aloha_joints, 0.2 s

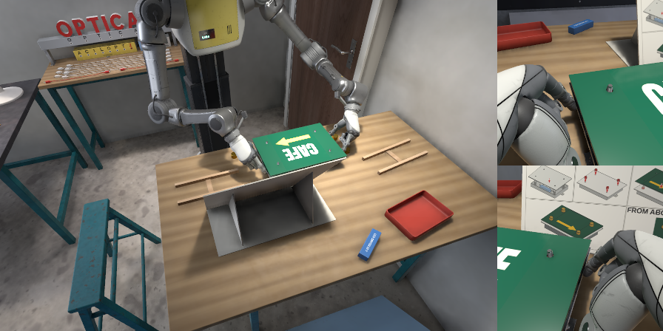R joints 12 15 -35 104 5 -58 69, 607 -55 42, 11 56 -82, 97 -23 -3, 60, tips 10 -1 134, 15 102 135, 7 47 80, -11 43 72. L joints 22 38 -20 87 67 -53 16, 670 271 44, -11 -56 -82, -99 16 2, 61, tips 10 1 134, 14 -104 136, 7 -47 78, -11 -44 70. Torso joints 829. Base. Camera 1284 -437 819, -63 30 -71, 47 88 -4
[0.386, 0.656, -0.346, 1.514, 1.169, -0.932, 0.278, 0.58, 0.010, 0.001, 0.134, 0.014, -0.104, 0.136, 0.007, -0.047, 0.078, -0.011, -0.044, 0.070, 0.216, 0.265, -0.605, 1.813, 0.092, -1.019, 1.212, 0.57, 0.010, -0.001, 0.134, 0.015, 0.102, 0.135, 0.007, 0.047, 0.080, -0.011, 0.043, 0.072, 0.829, 0.000, 0.000, 0.000]

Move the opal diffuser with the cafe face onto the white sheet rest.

[0.386, 0.664, -0.343, 1.552, 1.155, -0.948, 0.321, 0.57, 0.010, 0.000, 0.134, 0.016, -0.104, 0.136, 0.006, -0.047, 0.079, -0.011, -0.043, 0.070, 0.225, 0.261, -0.602, 1.846, 0.092, -1.058, 1.220, 0.56, 0.010, 0.001, 0.134, 0.017, 0.103, 0.135, 0.007, 0.047, 0.081, -0.010, 0.043, 0.072, 0.830, 0.000, 0.000, -0.001]
